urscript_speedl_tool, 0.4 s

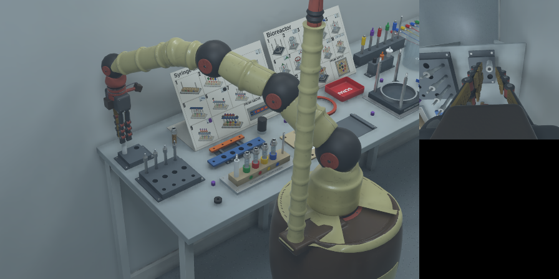R -318 1354 1873, 2 100 0, -59 1 81, 30. Base. Camera 1460, 0 59 81, 100 1 0

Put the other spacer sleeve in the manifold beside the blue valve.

speedl(in_tool([-0.001, 0.000, 0.003, 0.00, 0.00, 0.00]), a=5)
rq_move(197)
set_base([0.000, 0.000, 0.000])
